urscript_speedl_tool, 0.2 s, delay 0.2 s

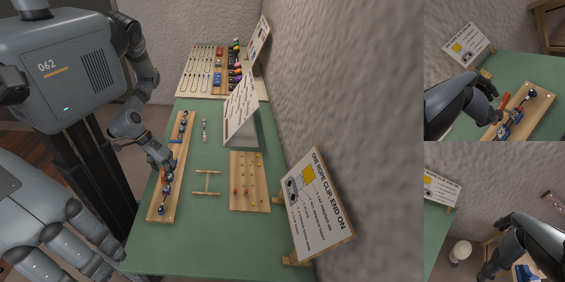R -164 262 106, 0 100 0, 88 0 -47, 96, tips 17 -13 122, 29 106 123, 6 107 125, -18 107 121. L -182 634 511, 0 100 0, -93 0 36, 29, tips 16 -24 124, 26 -69 124, 6 -70 125, -13 -40 66. Base. Camera 794, 1 68 73, 100 -2 0

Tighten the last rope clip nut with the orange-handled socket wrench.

speedl(in_tool([0.000, 0.000, 0.000, 0.00, 0.00, 0.00]), a=5) # right
rq_move(0) # right
set_thumb([0.000, 0.000, 0.000]) # right
set_index([0.000, 0.000, 0.000]) # right
set_middle([0.000, 0.000, 0.000]) # right
set_ring([0.000, 0.000, 0.000]) # right
speedl(in_tool([-0.002, 0.000, 0.084, 0.01, 0.00, -0.34]), a=5) # left
rq_move(177) # left
set_thumb([0.000, 0.000, 0.000]) # left
set_index([0.000, 0.000, 0.000]) # left
set_middle([0.000, 0.000, 0.000]) # left
set_ring([0.000, 0.000, 0.000]) # left
set_base([0.000, 0.000, 0.00])
